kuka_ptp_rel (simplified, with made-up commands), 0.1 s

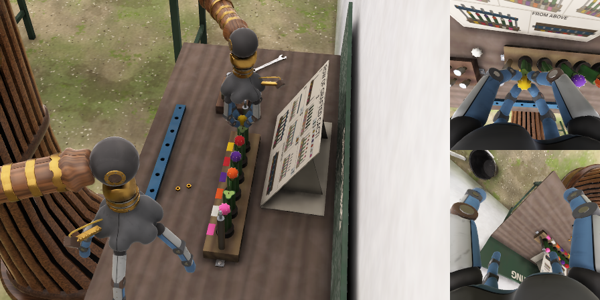R joints 86 94 -82 104 96 -97 -71, 557 -594 380, 0 0 -100, 0 100 0, 195, tips 0 -110 179, 109 0 179, 0 109 179, -109 0 179. L joints 35 70 -88 100 -109 95 24, 672 92 163, 0 0 -100, 77 -64 -1, 25, tips 0 21 179, 22 0 179, 0 -24 178, -22 0 179. Torso joints 415. Base. Camera 858 -1196 1328, -13 69 -71, 99 17 -2

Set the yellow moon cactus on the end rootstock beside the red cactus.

L: PTP_REL {A1 0.04, A2 -0.26, A3 -0.35, A4 -0.17, A5 -0.32, A6 -0.34, A7 -0.10}
L: GRIP(10.4)
